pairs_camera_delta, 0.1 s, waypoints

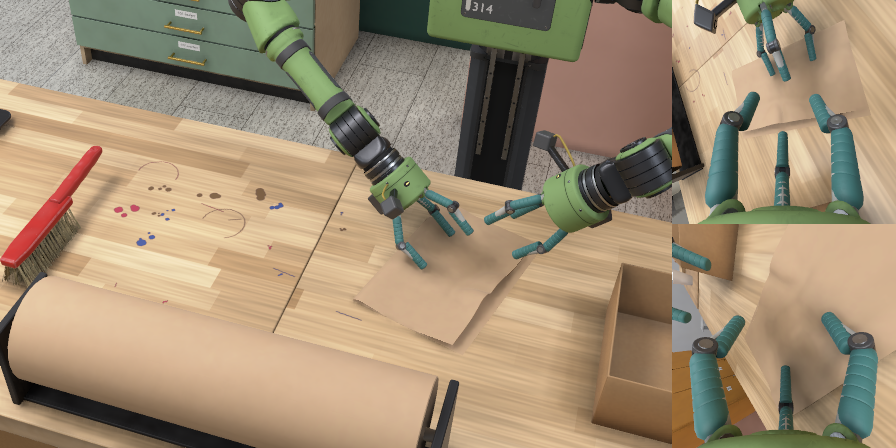R 176 31 1454, 64 76 9, -75 65 -16, 92. L 255 6 1359, -65 35 68, 42 -58 70, 65. Camera 1021, 2 -74 -67

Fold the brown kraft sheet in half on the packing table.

R: position x=+0 y=+3 z=+6 rotation rx=+0.0 ry=+0.1 rz=+0.1 | L: position x=-2 y=+1 z=+6 rotation rx=+7.9 ry=-6.9 rz=-6.3 grip=-6
